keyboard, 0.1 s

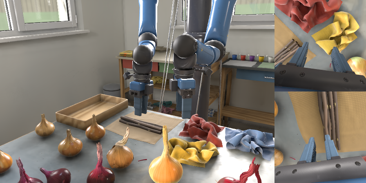R 1 370 879, -6 99 -9, 58 11 81, 26. L 148 326 767, 0 100 0, 10 0 -100, 60. Base. Camera 452, -1 31 95, 100 3 0

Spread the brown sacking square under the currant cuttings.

R> a8 w1 i1 z2 L> a12 f3 w3 e4 x3
